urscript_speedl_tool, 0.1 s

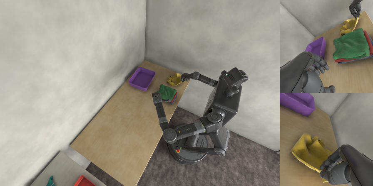R 511 1303 1167, -7 99 9, -57 -11 81, 0, tips 15 38 125, 23 53 126, 4 53 126, -13 47 122, -28 49 109. L 172 1180 804, 1 99 14, -7 14 -99, 41, tips 15 -19 124, 21 -75 125, 4 -74 125, -12 -75 122, -28 -77 109. Base. Camera 1383, 0 80 60, 100 0 0

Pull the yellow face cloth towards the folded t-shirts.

speedl(in_tool([0.008, 0.035, -0.062, -0.12, 0.01, -0.10]), a=5) # right
rq_move(255) # right
set_thumb([0.000, 0.000, 0.000]) # right
set_index([0.000, 0.000, 0.000]) # right
set_middle([0.000, 0.000, 0.000]) # right
set_ring([0.000, 0.000, 0.000]) # right
set_little([0.000, 0.000, 0.000]) # right
speedl(in_tool([0.000, 0.000, 0.000, 0.00, 0.00, 0.00]), a=5) # left
rq_move(146) # left
set_thumb([0.000, 0.000, 0.000]) # left
set_index([0.000, 0.000, 0.000]) # left
set_middle([0.000, 0.000, 0.000]) # left
set_ring([0.000, 0.000, 0.000]) # left
set_little([0.000, 0.000, 0.000]) # left
set_base([0.000, 0.000, 0.00])
